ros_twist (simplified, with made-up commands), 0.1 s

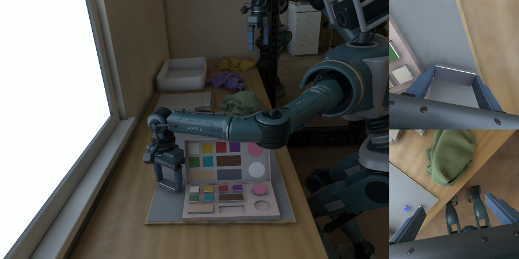R 416 16 312, 0 0 -100, 0 -100 0, 110. L 359 661 32, -1 1 -100, 100 3 -1, 69. Base. Camera -246 1193 605, 60 -66 -45, -77 -64 -8

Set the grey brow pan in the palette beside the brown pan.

right_twist: {linear: {x: 0.000, y: 0.000, z: 0.000}, angular: {x: 0.00, y: 0.00, z: 0.00}}
right_gripper: {position: 0.110}
left_twist: {linear: {x: -0.068, y: 0.002, z: 0.104}, angular: {x: 0.00, y: 0.00, z: 0.18}}
left_gripper: {position: 0.066}
cmd_vel: {linear: {x: 0.000, y: 0.000}, angular: {z: 0.00}}
